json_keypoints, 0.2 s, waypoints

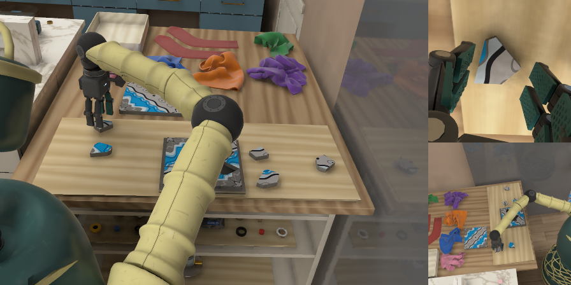R 574 433 879, 0 1 -100, -89 -46 0, 63. Base. Camera -63 -492 1615, 64 47 -60, 63 -77 6
{"arm": {"points": [574.5, 432.2, 998.8, 611.3, 452.3, 878.9, 537.2, 414.1, 878.7]}, "base": [0.0, 0.0, 0.000]}

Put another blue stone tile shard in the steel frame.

{"arm": {"points": [574.1, 432.7, 982.8, 611.2, 452.2, 862.9, 536.6, 414.9, 862.7]}}
